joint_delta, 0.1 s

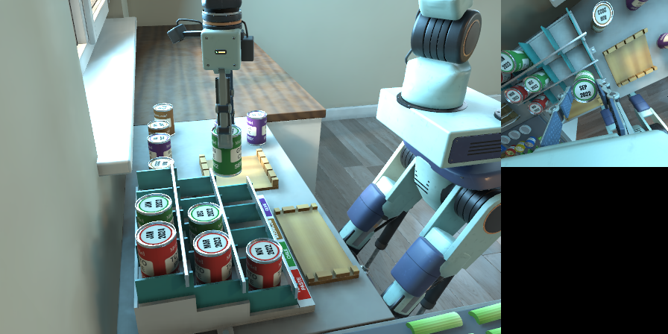R joints -32 27 -28 98 15 59 13, 514 88 986, -1 0 -100, -25 -97 0, 53. Torso joints 342. Base. Camera 635 792 1299, -20 -85 -48, -97 23 0

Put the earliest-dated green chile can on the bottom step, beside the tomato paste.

R442504509480494513508487 B500500500
